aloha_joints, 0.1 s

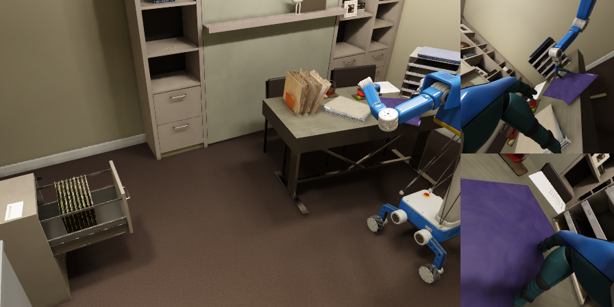R joints 34 47 -47 103 26 -89 69, 549 -239 402, -19 -10 -98, 91 -38 -14, 96, tips 15 -12 123, 21 106 124, 4 107 126. L joints 0 70 5 117 112 -57 -45, 468 270 613, 18 -33 -93, -45 81 -37, 96, tips 15 12 123, 21 -106 124, 4 -106 125. Torso joints 606. Base. Camera -1127 1982 1629, 76 -33 -56, -41 -91 -1
[0.001, 1.220, 0.089, 2.037, 1.959, -0.996, -0.781, 1.00, 0.015, 0.012, 0.123, 0.021, -0.106, 0.124, 0.004, -0.106, 0.125, 0.590, 0.817, -0.823, 1.796, 0.450, -1.560, 1.206, 1.00, 0.015, -0.012, 0.123, 0.021, 0.106, 0.124, 0.004, 0.107, 0.126, 0.606, 0.000, 0.000, 0.000]

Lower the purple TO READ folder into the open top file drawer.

[0.001, 1.220, 0.088, 2.037, 1.959, -0.996, -0.781, 1.00, 0.015, 0.012, 0.123, 0.021, -0.106, 0.124, 0.004, -0.106, 0.125, 0.590, 0.821, -0.820, 1.799, 0.452, -1.556, 1.203, 0.85, 0.015, -0.001, 0.124, 0.021, 0.094, 0.125, 0.004, 0.095, 0.125, 0.606, 0.000, 0.000, 0.000]
